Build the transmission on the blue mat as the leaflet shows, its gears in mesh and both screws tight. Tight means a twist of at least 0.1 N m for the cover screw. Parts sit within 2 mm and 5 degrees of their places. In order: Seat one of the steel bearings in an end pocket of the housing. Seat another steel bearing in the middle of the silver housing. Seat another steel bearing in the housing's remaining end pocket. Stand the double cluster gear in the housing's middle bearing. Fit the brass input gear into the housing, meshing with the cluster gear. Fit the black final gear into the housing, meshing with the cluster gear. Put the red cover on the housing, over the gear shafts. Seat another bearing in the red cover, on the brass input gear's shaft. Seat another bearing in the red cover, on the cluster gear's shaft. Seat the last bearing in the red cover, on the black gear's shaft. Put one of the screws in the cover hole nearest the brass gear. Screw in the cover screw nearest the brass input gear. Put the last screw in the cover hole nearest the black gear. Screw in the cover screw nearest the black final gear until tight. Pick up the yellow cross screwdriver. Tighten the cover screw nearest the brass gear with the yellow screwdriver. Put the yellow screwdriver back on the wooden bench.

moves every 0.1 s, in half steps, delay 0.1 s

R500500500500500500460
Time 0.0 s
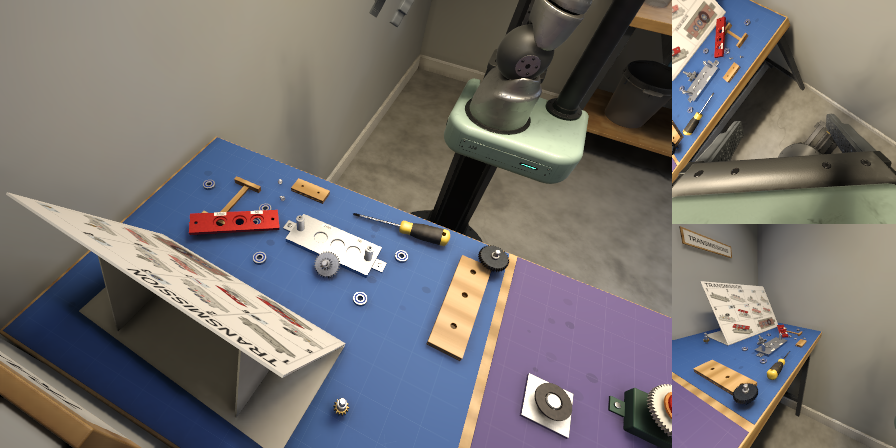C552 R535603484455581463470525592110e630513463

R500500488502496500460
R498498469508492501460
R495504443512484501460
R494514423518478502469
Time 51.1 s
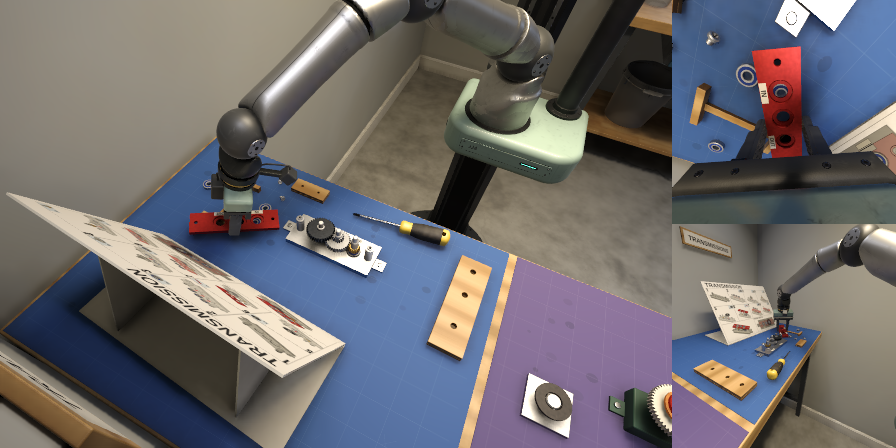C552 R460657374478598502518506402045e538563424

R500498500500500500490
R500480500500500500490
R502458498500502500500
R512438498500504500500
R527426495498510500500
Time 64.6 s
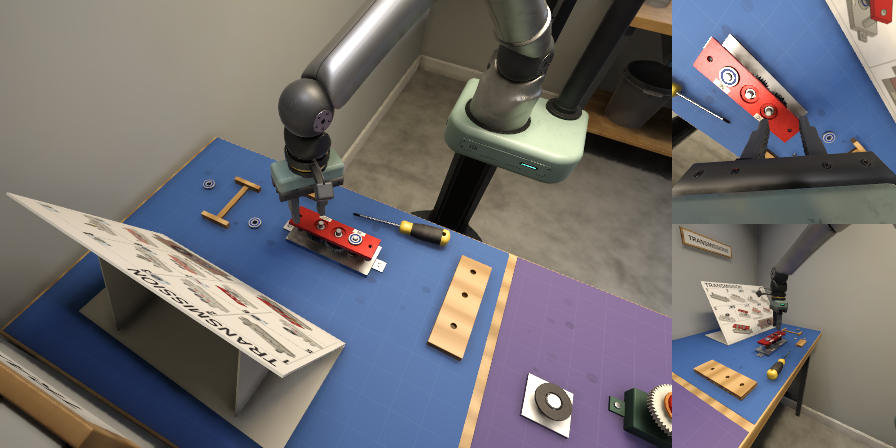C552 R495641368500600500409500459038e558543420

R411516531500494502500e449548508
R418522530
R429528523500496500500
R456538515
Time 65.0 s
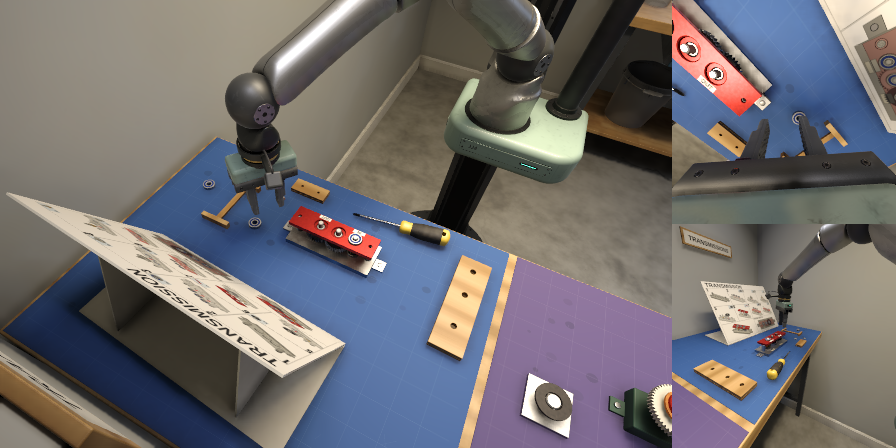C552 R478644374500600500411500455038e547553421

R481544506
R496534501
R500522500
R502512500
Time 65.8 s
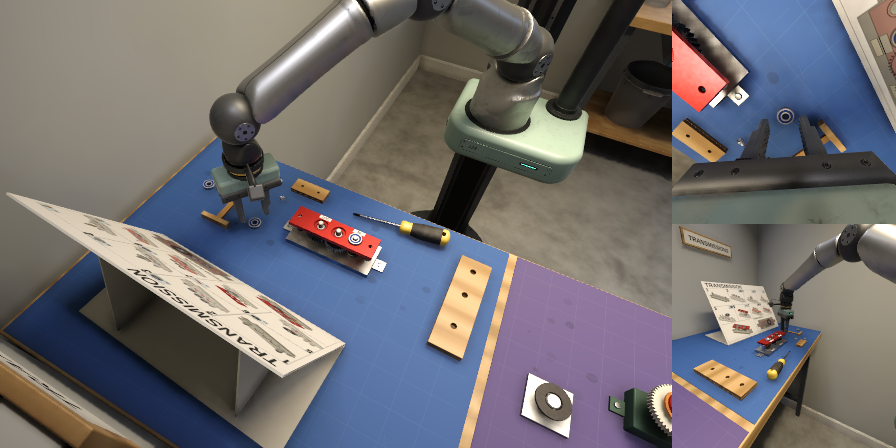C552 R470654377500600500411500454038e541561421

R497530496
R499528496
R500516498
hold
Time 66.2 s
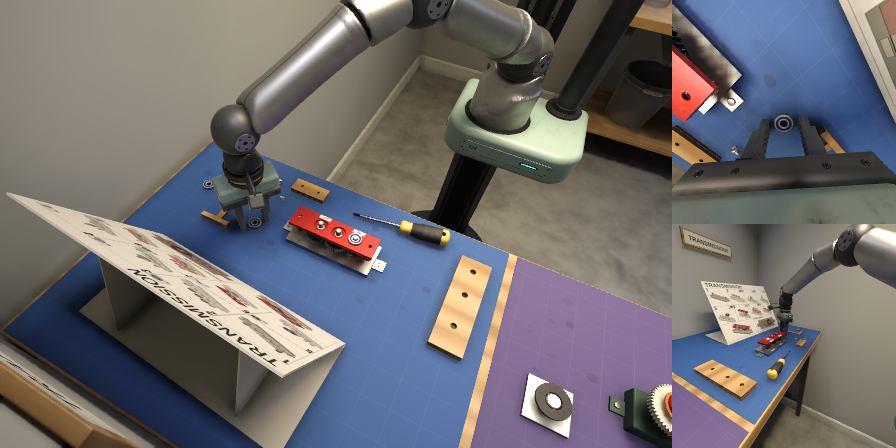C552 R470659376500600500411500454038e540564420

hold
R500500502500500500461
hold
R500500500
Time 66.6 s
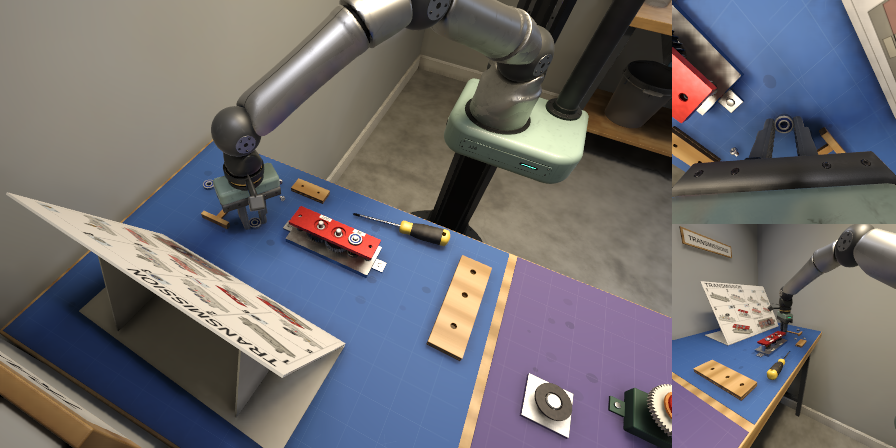C552 R470660376500600500411500454024e540564420

hold
R500496500
R500480500
R504458499
R521440493
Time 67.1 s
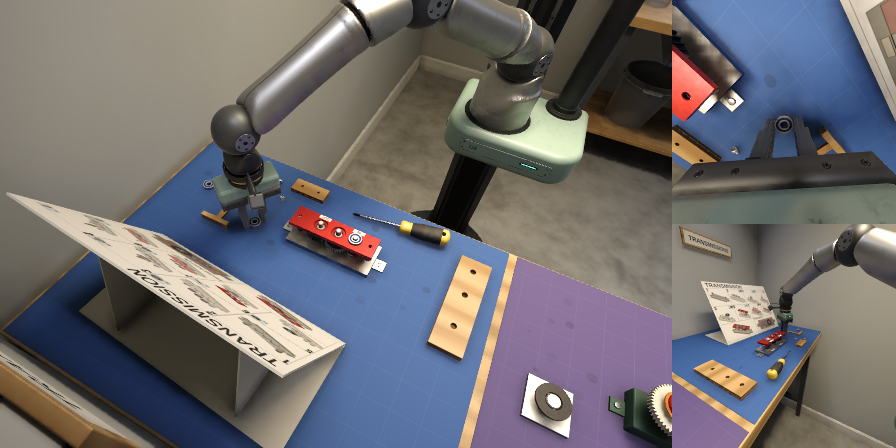C552 R470658376500600500411500454024e540564420

R542432487
R569438480
R588454475e554432505
R597470470
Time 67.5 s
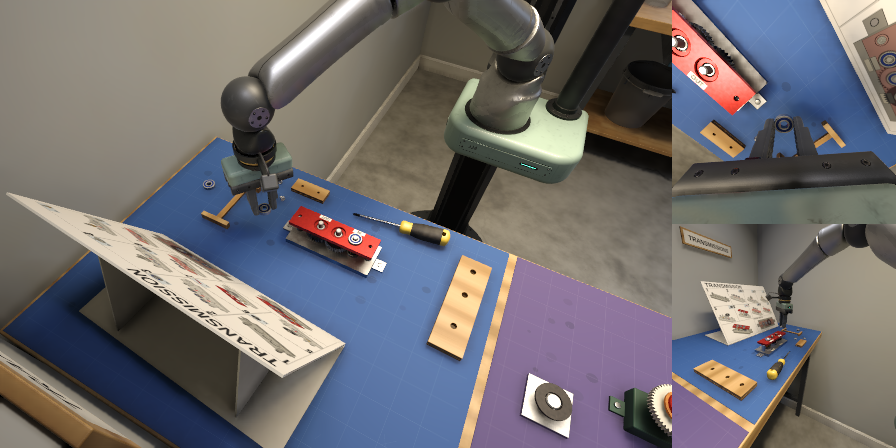C552 R479644373500600500411500454024e548552420

R598480470
R594492471
R586500474
R569508480
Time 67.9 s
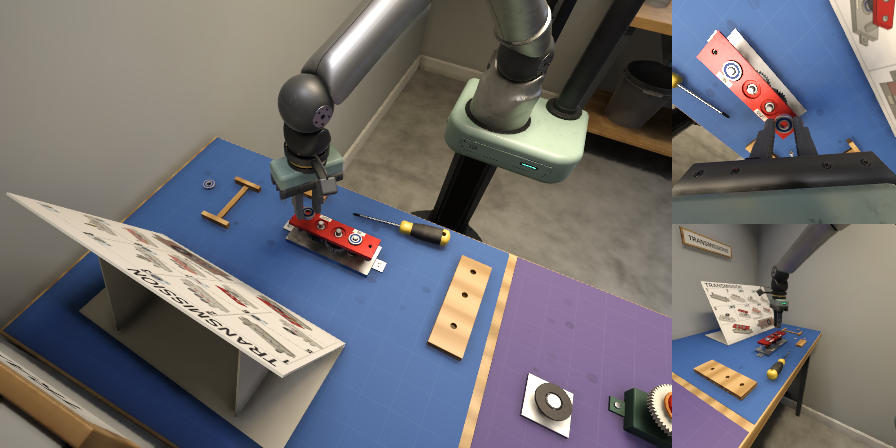C552 R500639367500600500411500454024e561540420

R552514484
R529518492
R513518496
R502512498
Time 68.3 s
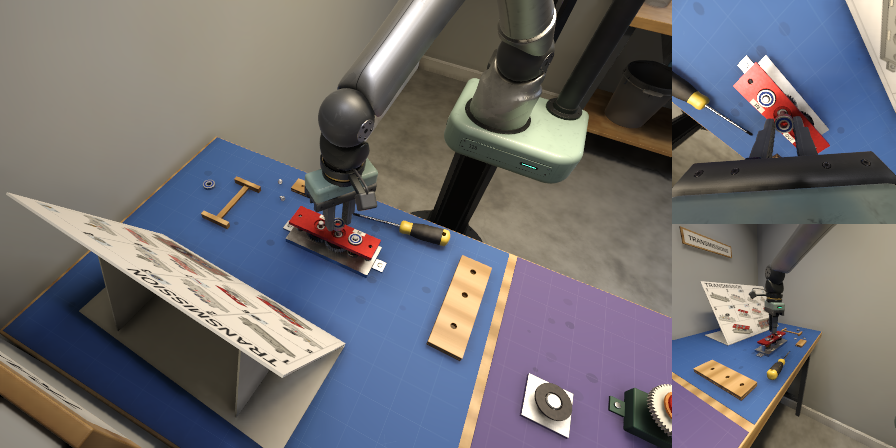C552 R512642363500600500411500454024e566537418

R500504500
hold
hold
R500506500
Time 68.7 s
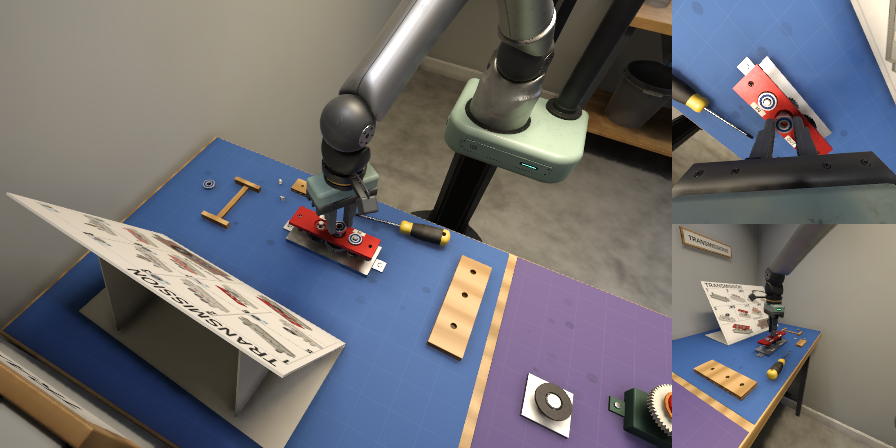C552 R512644363500600500411500454024e566537418

R500510500
R500512500
R500510500
R500514500
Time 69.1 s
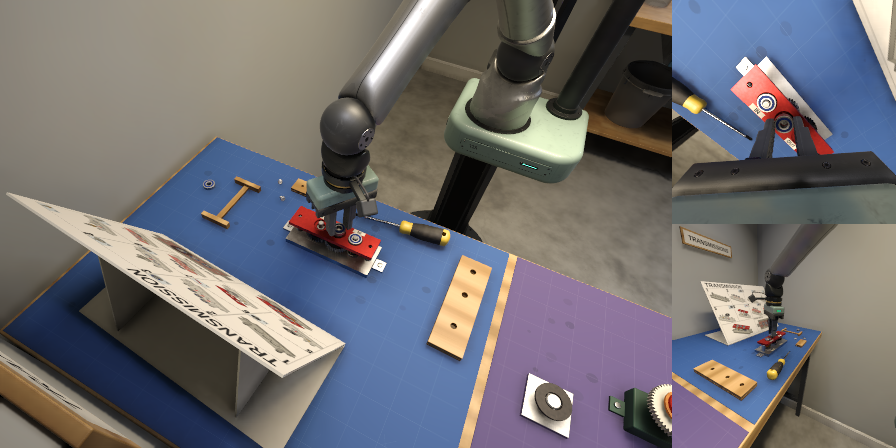C552 R512645363500600500411500454024e566538418

R500518500
R500522502
R500522502
hold
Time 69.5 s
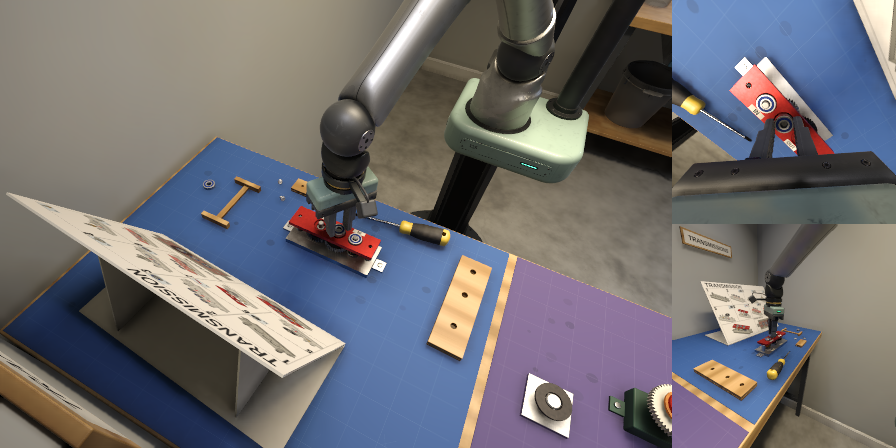C552 R512646363500600500411500454024e565538417

hold
R500508502
R500500502502498500510
R500498502502500500509
R500496500500500500500
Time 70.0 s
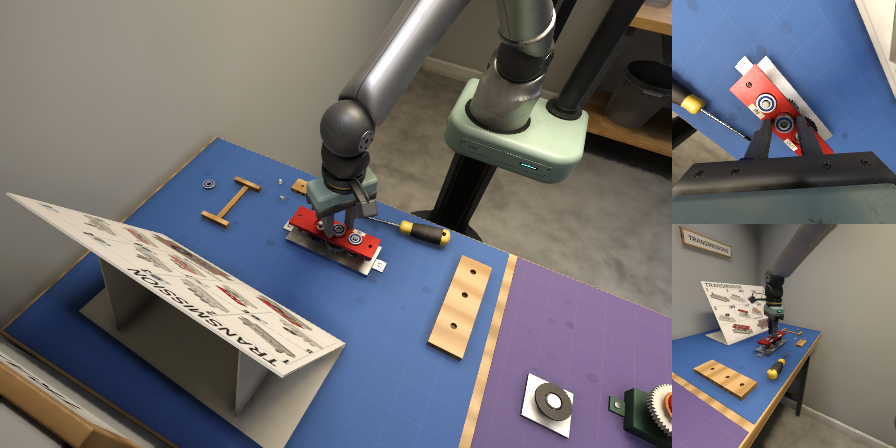C552 R512646363500600500411500453034e566538417

hold
hold
R500492500
R500486500500500500482
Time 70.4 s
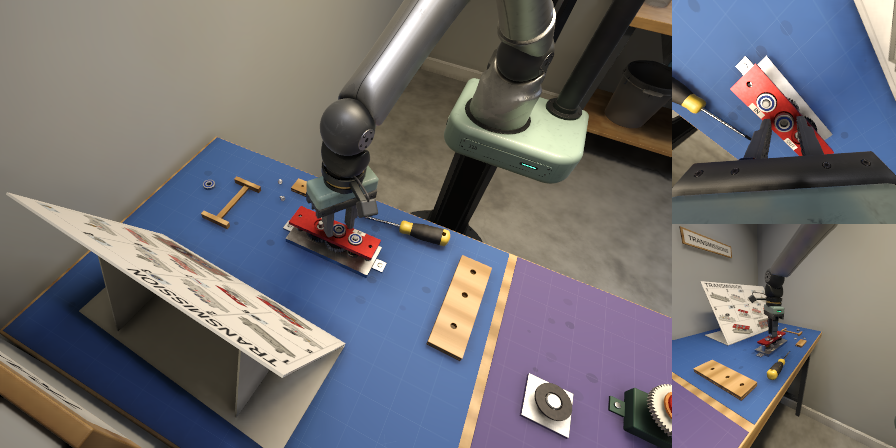C552 R512645363500600500411500454033e566538417

R500490500
hold
R500506500
R500512500
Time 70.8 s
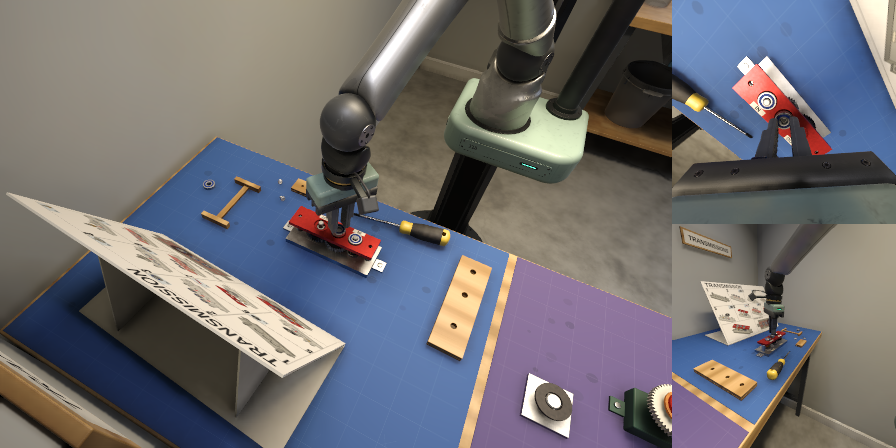C552 R512643363500600500411500454015e566537418

R500516500e492506501
R500516500e492506501
R500520502e492508497
R500528500
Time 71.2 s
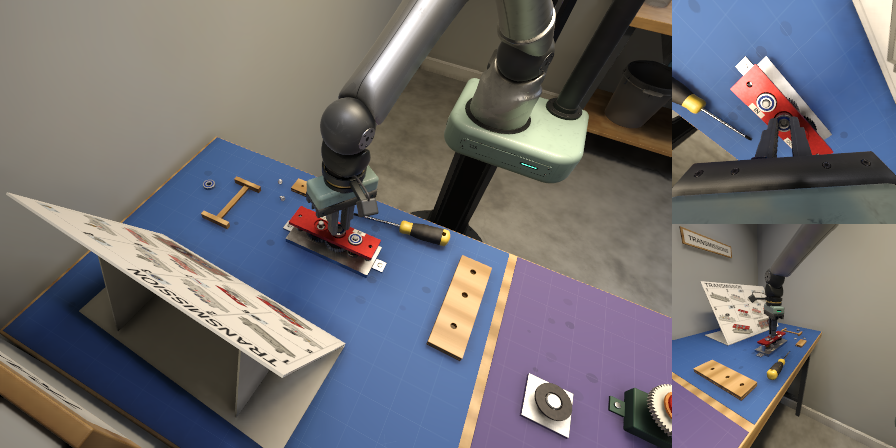C552 R512645363500600500411500454015e565538418

R500536500
R500538502
R500534502
hold
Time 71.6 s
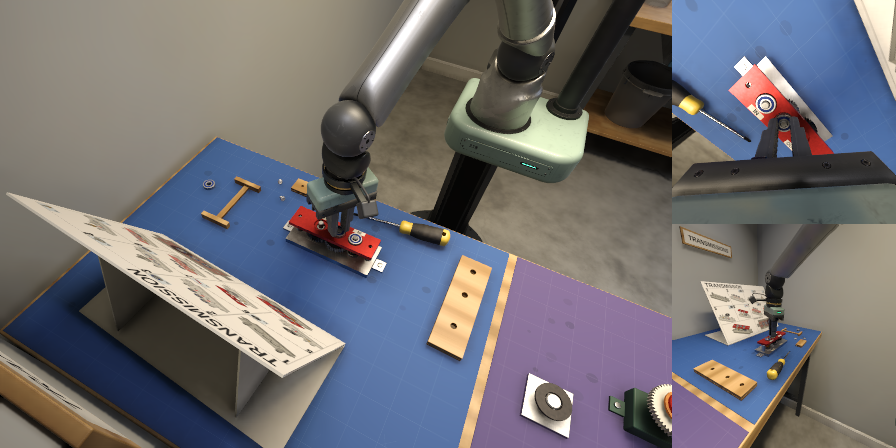C552 R512646363499600499411499453015e565538418

hold
R500540502
R500542502
R500544502
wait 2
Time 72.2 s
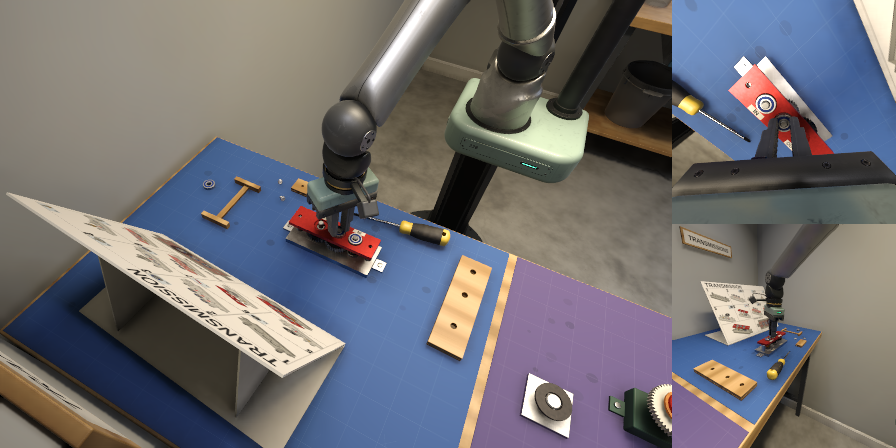C552 R512646363499600499412498453015e565538418

hold
R500526500
R500512500
R500502502
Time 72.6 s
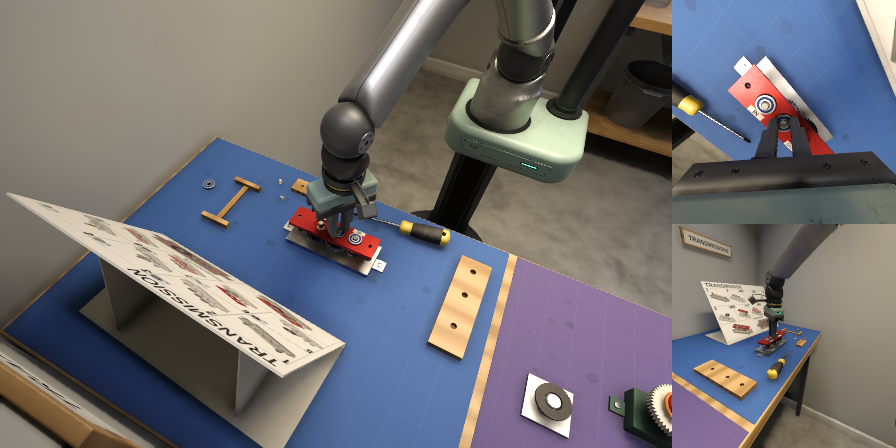C552 R512647363500600500411500453015e565539417

R500490502
R500472500
R496460501500498502524
R468468518502490502500
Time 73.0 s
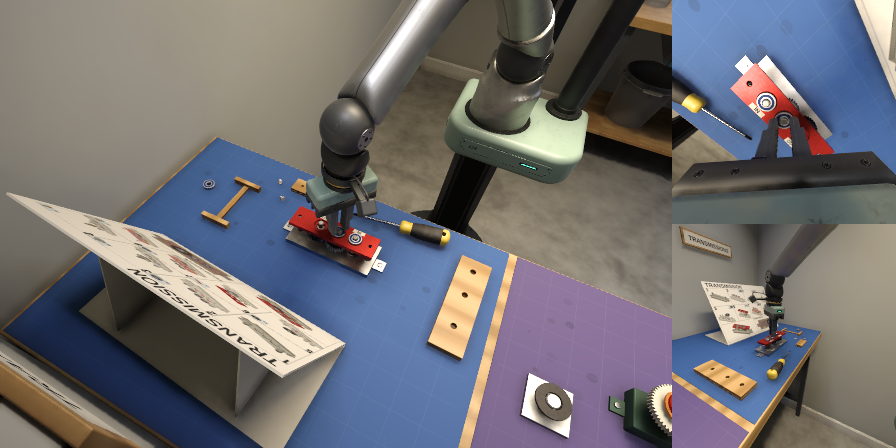C552 R512645363500600500411500454015e566538418

R437482534502482502500
R418496544502478502500
R413506548501476504500
R411512549501474504500e451526524
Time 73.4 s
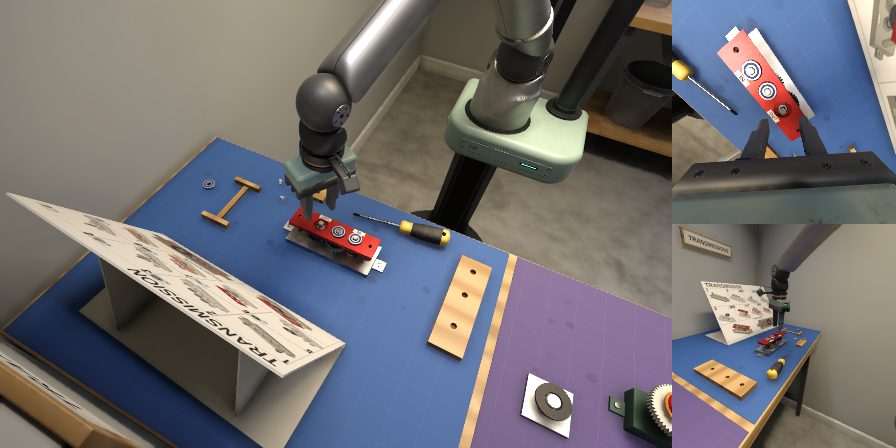C552 R503639368498600501416499445039e562538422

R411512549503474504500e449530524
R411514549503474504500
R414516546501474504500
R413518548501474504500
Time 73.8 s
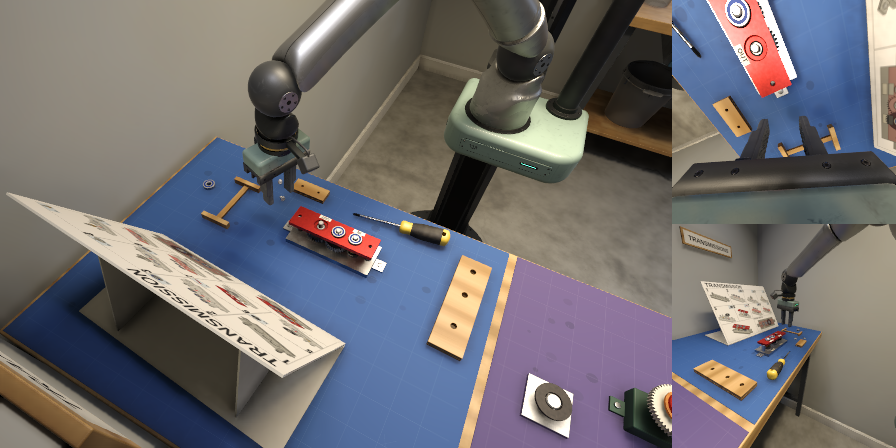C552 R481642380495600502431498428039e551545426

R413518548503474504500
R413520548503476504500
R413522548504476502500
R418522544504476502500
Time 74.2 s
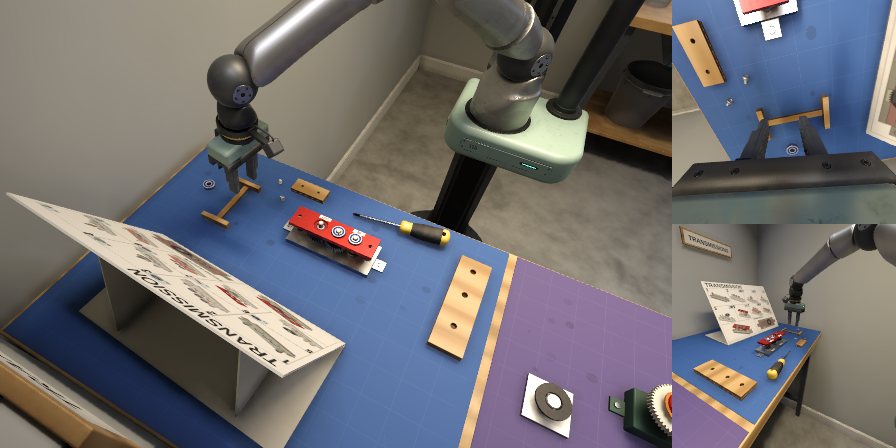C552 R464645390492600503444498417039e540555430

R427524539503478504500
R441522533503482504500
R452520526502488502500
R470518514502492502500
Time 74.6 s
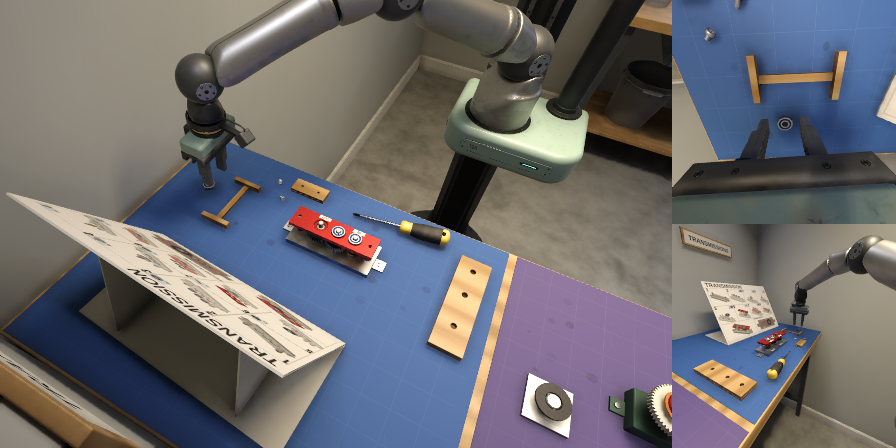C552 R447650399489599504460499408039e531569433

R485516508
R494508503500498500500
hold
hold
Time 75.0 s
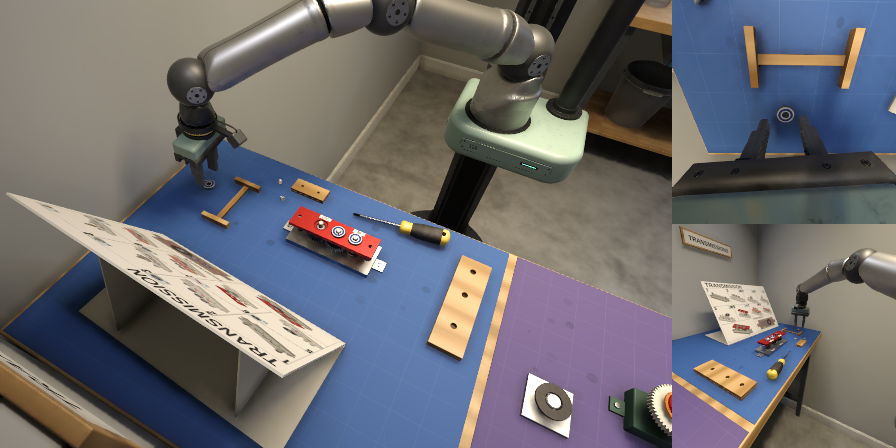C552 R441654403489599504465500406039e529575434

hold
R498514498
R497528496
R497528496
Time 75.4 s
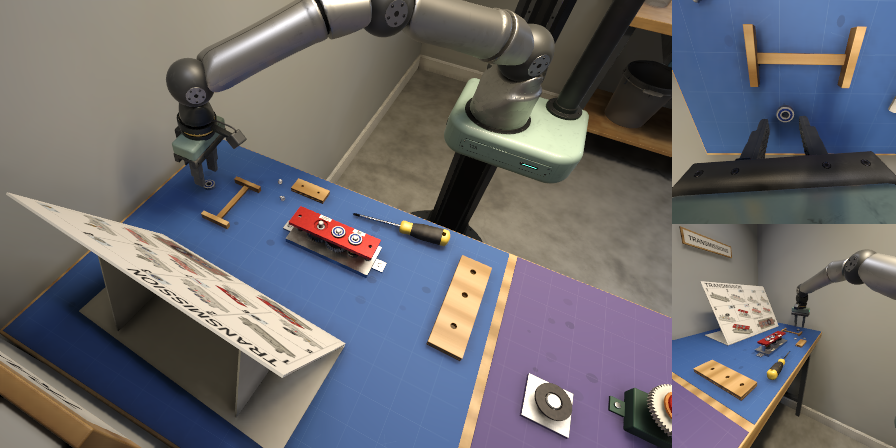C552 R440655403489599504465500406039e528576434

R498516498
R500508500
hold
hold
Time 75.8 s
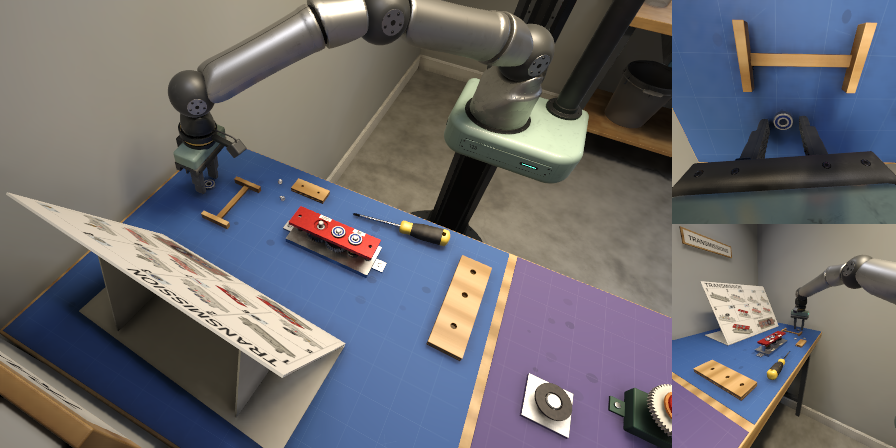C552 R440659402489599504465500406039e528578433

R500500500500500500461
hold
hold
hold
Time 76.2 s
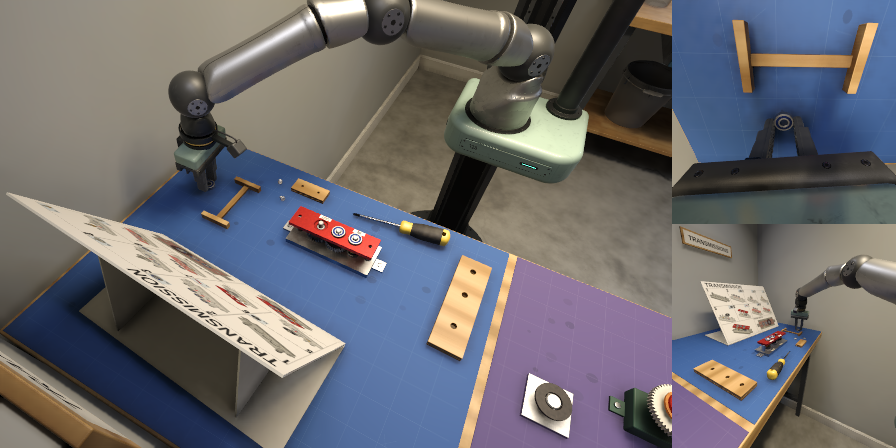C552 R440659402489599504465500406024e528578433

R502496498
R509482495
R519468490
R543462477
